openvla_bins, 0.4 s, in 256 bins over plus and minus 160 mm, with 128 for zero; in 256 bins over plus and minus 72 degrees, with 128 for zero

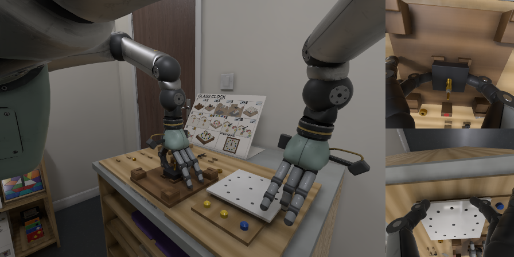R 228 153 418, -10 94 32, -71 16 -69, 72, tips 0 -46 145, 23 103 129, 0 44 147, -23 103 129. L -57 141 581, 1 98 21, -71 -14 69, 52, tips 0 35 132, 23 -91 138, 0 -35 133, -23 -91 138. Base. Camera 303, 0 -98 -22

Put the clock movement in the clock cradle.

128 128 128 128 128 128 146 128 128 128 128 128 128 128 128 128 128 128 128 127 131 128 128 128 128 75 128 128 128 128 128 128 128 128 128 128 128 128 128 128 128
